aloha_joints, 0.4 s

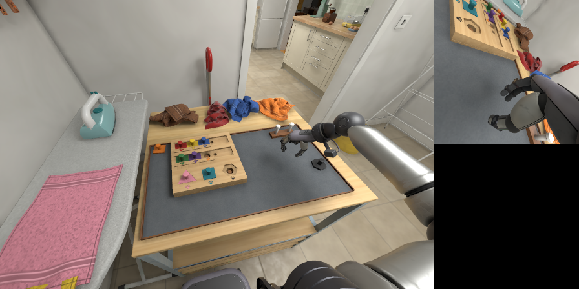R joints 127 91 56 94 -67 -64 -41, 454 -379 940, 0 2 -100, 77 63 1, 37, tips 13 14 105, 20 64 105, 6 63 105, -8 34 55. Torso joints 728. Base. Head -12 47. Camera 128 -20 1400, 67 -15 -73, -21 -98 0
[2.223, 1.592, 0.981, 1.645, -1.162, -1.120, -0.709, 0.45, 0.013, 0.014, 0.105, 0.020, 0.064, 0.105, 0.006, 0.063, 0.105, -0.008, 0.034, 0.055, 0.728, 0.000, 0.000, 0.000, -0.216, 0.816]

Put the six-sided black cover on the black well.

[2.238, 1.627, 0.970, 1.280, -1.075, -1.266, -1.031, 0.45, 0.013, 0.014, 0.105, 0.020, 0.064, 0.105, 0.006, 0.063, 0.105, -0.009, 0.034, 0.055, 0.728, 0.000, 0.000, 0.000, -0.217, 0.816]
